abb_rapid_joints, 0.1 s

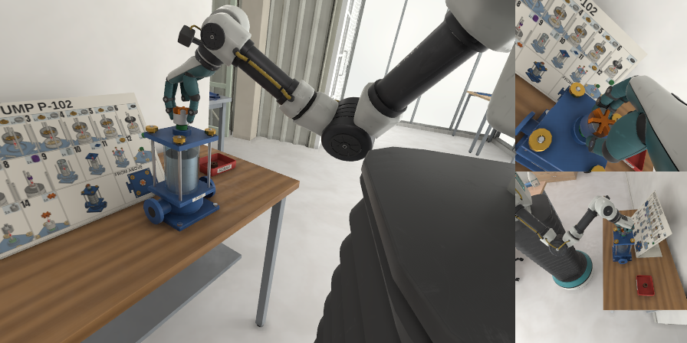R joints 20 30 105 20 -88 22, 512 -398 261, 1 3 -100, 96 -29 0, 28, tips 15 24 125, 24 68 126, 6 66 125, -10 43 56, -22 42 51. Torso joints 426. Base. Camera 211 210 435, 16 -90 -42, -97 -22 10
MoveAbsJ [20.1,30.5,105.3,20.4,-87.9,22.5], vmax, fine, tool0;
g_MoveTo 27.7;
Set_thumb [14.8,24.0,124.6];
Set_index [24.3,67.6,126.0];
Set_middle [6.5,65.9,125.5];
Set_ring [-10.5,42.7,55.6];
Set_little [-22.1,41.6,50.5];
Set_torso [426.4];
Set_base [0.0,0.0,0.0];

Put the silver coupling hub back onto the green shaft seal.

MoveAbsJ [19.7,30.8,105.4,21.0,-87.5,22.3], vmax, fine, tool0;
g_MoveTo 13.1;
Set_thumb [15.8,29.5,123.1];
Set_index [23.8,63.6,125.0];
Set_middle [6.5,62.9,124.5];
Set_ring [-10.7,43.0,55.4];
Set_little [-21.4,41.1,51.0];
